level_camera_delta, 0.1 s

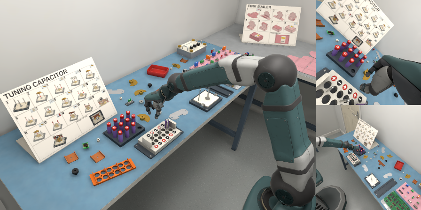R -1 687 840, 2 100 2, -72 0 69, 13, tips 15 27 125, 15 67 126, 6 43 73. Base. Camera 797, 2 60 80, 100 -3 0

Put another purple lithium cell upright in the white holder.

R448502490499495502499t500500500i500500500m500500500
